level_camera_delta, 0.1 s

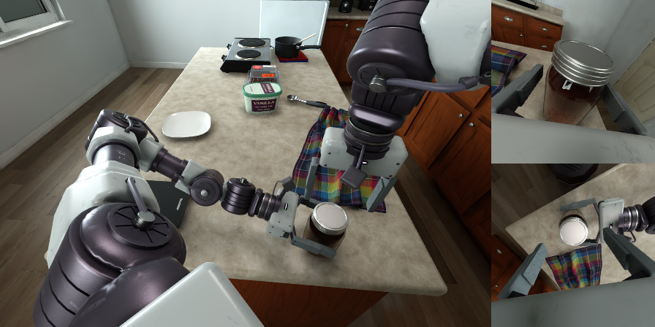R 178 339 271, 0 100 0, -97 0 26, 104. L 194 468 280, 94 17 -31, -30 -4 -95, 104. Camera 1454, 0 68 73, 100 0 0

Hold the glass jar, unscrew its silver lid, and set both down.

R500500500 L501506500504500500500
